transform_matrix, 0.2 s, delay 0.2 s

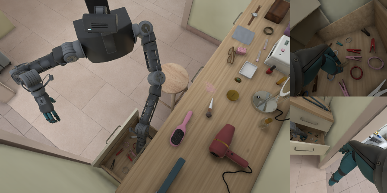R 391 -400 501, 0 0 -100, 100 0 0, 96, tips 15 -12 123, 21 106 124, 4 106 125, -13 107 122. L 681 -33 54, -1 0 -100, -91 42 1, 2, tips 16 -34 125, 17 -59 126, 7 -45 63, -10 -43 56. Base. Camera 894 -40 1489, -38 12 -92, 34 94 -2
right matrix: 0.000 1.000 0.000 0.391 1.000 0.000 0.000 -0.400 0.000 0.000 -1.000 0.501; gripper: 0.096; thumb: 0.015 -0.012 0.123; index: 0.021 0.106 0.124; middle: 0.004 0.106 0.125; ring: -0.013 0.107 0.122
left matrix: -0.418 -0.909 -0.006 0.681 -0.909 0.418 0.004 -0.033 -0.001 0.007 -1.000 0.054; gripper: 0.002; thumb: 0.016 -0.034 0.125; index: 0.017 -0.059 0.126; middle: 0.007 -0.045 0.063; ring: -0.010 -0.043 0.056
base: 0.000 0.000 0.000

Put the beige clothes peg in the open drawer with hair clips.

left matrix: -0.417 -0.909 -0.004 0.683 -0.909 0.417 0.003 -0.032 -0.001 0.005 -1.000 0.050; gripper: 0.000; thumb: 0.018 -0.050 0.119; index: 0.018 -0.044 0.121; middle: 0.007 -0.045 0.064
